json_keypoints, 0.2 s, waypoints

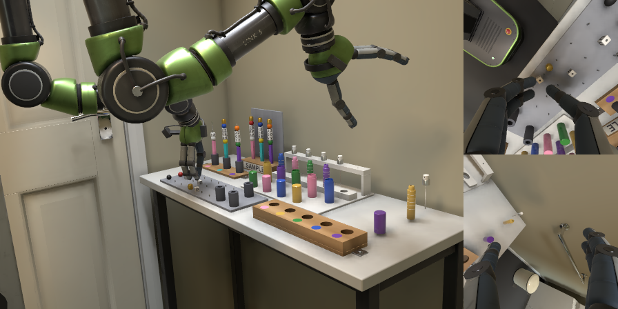R 578 -349 300, 78 -24 -58, 47 -39 79, 126, tips 0 -75 146, 12 74 147, -12 74 147. L 459 160 62, 0 0 -100, 83 56 0, 16, tips 0 17 146, 12 -16 147, -12 -16 147. Base. Camera -174 -952 416, 55 80 -24, 81 -58 -7
{"right": {"points": [484.2, -320.4, 368.9, 544.0, -320.1, 241.7, 612.2, -377.1, 357.7], "thumb": [0.0, -74.9, 145.6], "index": [11.5, 73.7, 146.7], "middle": [-11.5, 73.7, 146.7]}, "left": {"points": [459.0, 159.4, 181.6, 474.1, 169.8, 61.7, 444.1, 149.7, 61.6], "thumb": [0.0, 17.1, 145.7], "index": [11.5, -15.7, 146.7], "middle": [-11.5, -16.3, 146.8]}, "base": [0.0, 0.0, 0.000]}

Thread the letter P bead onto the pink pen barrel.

{"right": {"points": [484.5, -319.9, 368.9, 544.3, -319.6, 241.7, 612.6, -376.6, 357.7], "index": [11.5, 73.6, 146.8], "middle": [-11.5, 73.6, 146.8]}, "left": {"points": [459.1, 158.3, 174.2, 474.6, 168.0, 54.2, 443.6, 149.1, 54.2], "thumb": [0.0, 16.8, 145.7], "index": [11.5, -15.8, 146.7], "middle": [-11.5, -17.0, 147.2]}, "base": [0.0, -0.3, 0.000]}
